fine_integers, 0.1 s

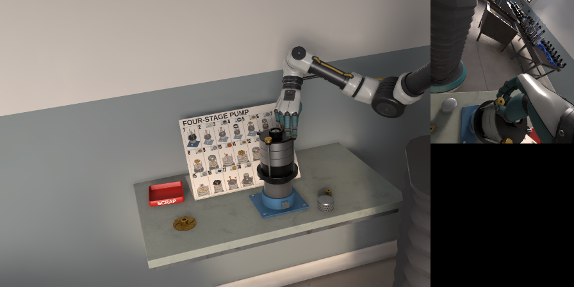R 456 -366 281, 1 0 -100, 6 100 1, 12, tips 16 33 123, 24 59 125, 6 61 125, -10 42 56, -22 42 51. Base. Camera 259 943 880, 30 -85 -43, -95 -29 -9
45644,-36578,28124,979,31337,77,1225,1574,3296,12349,2369,5942,12464,603,6101,12457,-1029,4191,5611,-2175,4157,5072,0,0,0

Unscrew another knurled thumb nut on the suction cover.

45726,-36464,28152,1107,31423,21,13,1576,3341,12350,2372,5995,12466,604,6152,12458,-1028,4196,5610,-2131,4158,5054,8,8,1
